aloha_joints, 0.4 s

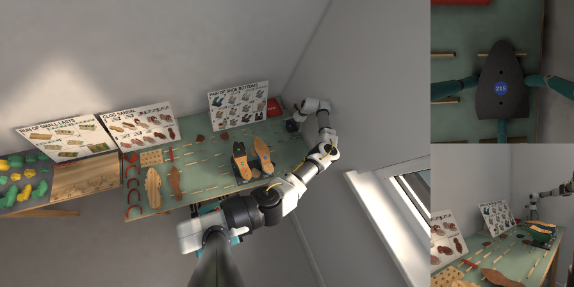R joints 51 73 -56 43 -97 75 -89, 465 -748 815, 2 -8 -100, -55 -84 5, 75, tips 0 -44 200, 38 22 199, -38 22 200. Torso joints 377. Base. Camera 53 -31 1879, 39 -11 -91, -29 -96 -1
[0.883, 1.269, -0.970, 0.756, -1.701, 1.300, -1.547, 0.43, 0.000, -0.044, 0.200, 0.038, 0.022, 0.199, -0.038, 0.022, 0.200, 0.377, 0.000, 0.000, 0.000]

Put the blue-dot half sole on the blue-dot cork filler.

[0.851, 1.305, -0.976, 0.885, -1.693, 1.294, -1.448, 0.41, 0.000, -0.044, 0.200, 0.036, 0.021, 0.199, -0.037, 0.022, 0.199, 0.377, 0.000, 0.000, 0.000]
